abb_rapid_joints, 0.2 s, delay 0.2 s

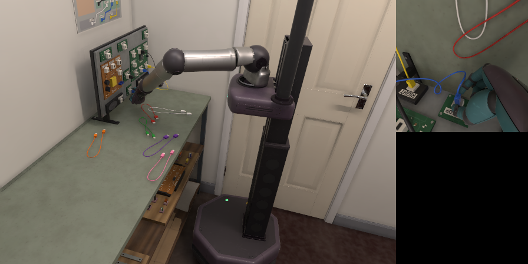R joints -25 90 -51 76 31 2 -137, 691 -218 943, 70 -71 -4, -9 -3 -100, 11, tips 16 29 124, 16 66 125, 7 44 66, -10 42 58, -22 41 53. Torso joints 864. Base. Camera 144 1252 1667, 9 -84 -53, -99 -15 7
MoveAbsJ [-24.7,90.1,-50.8,75.9,31.2,1.9,-137.5], vmax, fine, tool0;
g_MoveTo 11.1;
Set_thumb [15.9,29.0,124.3];
Set_index [15.5,66.3,125.5];
Set_middle [6.7,43.7,66.3];
Set_ring [-9.9,41.8,58.3];
Set_little [-21.9,40.7,53.1];
Set_torso [864.4];
Set_base [0.0,0.0,0.0];

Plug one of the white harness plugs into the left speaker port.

MoveAbsJ [-29.0,88.7,-49.9,82.1,31.5,-0.5,-136.3], vmax, fine, tool0;
g_MoveTo 12.2;
Set_thumb [15.0,27.7,124.2];
Set_index [15.0,65.7,125.5];
Set_middle [5.8,43.2,72.3];
Set_ring [-9.9,41.0,63.9];
Set_little [-20.7,38.6,58.8];
Set_base [-0.2,0.1,0.0];
